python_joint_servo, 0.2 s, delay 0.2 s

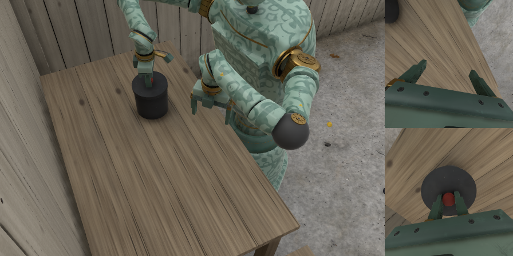R joints 118 37 -99 115 138 -109 147, 441 -144 156, -4 -6 -100, 57 82 -8, 27. L joints 117 44 -85 132 145 -115 161, 371 151 195, 1 0 -100, -56 83 0, 104. Torso joints 236. Base. Camera 866 805 1090, -35 -54 -76, -84 55 0
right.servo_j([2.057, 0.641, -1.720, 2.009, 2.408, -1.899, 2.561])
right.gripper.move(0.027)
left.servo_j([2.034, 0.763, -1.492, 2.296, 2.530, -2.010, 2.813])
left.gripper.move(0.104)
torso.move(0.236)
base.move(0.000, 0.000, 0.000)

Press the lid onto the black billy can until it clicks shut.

right.servo_j([1.993, 0.707, -1.660, 2.064, 2.329, -1.868, 2.550])
right.gripper.move(0.014)
left.servo_j([2.032, 0.761, -1.493, 2.294, 2.527, -2.009, 2.812])
